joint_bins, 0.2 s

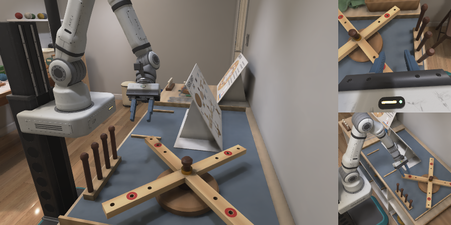R joints 2 19 136 -75 49 -33, 432 -173 184, 8 -73 -68, -100 -10 -1, 44. Torso joints 522. Base. Camera 663 -793 480, -20 90 -39, 98 21 -1

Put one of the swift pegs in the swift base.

124 121 142 146 134 141 103 128 128 128 128
